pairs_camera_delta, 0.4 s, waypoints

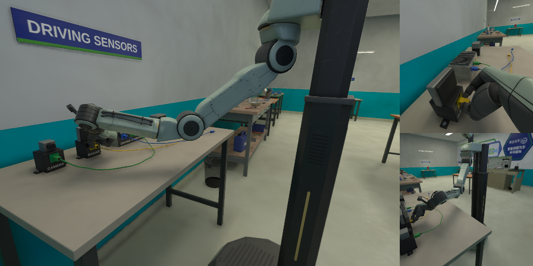R -467 52 864, -60 65 47, 44 -23 87, 1, tips 18 43 147, 23 73 151, 8 54 75, -13 52 68. Base. Camera 351, 3 -96 -26

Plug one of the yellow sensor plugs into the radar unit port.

position x=-1 y=+0 z=+0 rotation rx=+0.0 ry=-0.2 rz=+0.0 grip=+1 thumb thumb_x=+0 thumb_y=-1 thumb_z=+0 index index_x=+0 index_y=+1 index_z=+0 middle middle_x=+0 middle_y=+0 middle_z=+0 ring ring_x=+0 ring_y=+0 ring_z=+0 | base forward=-1 left=+0 turn_left=+0.0
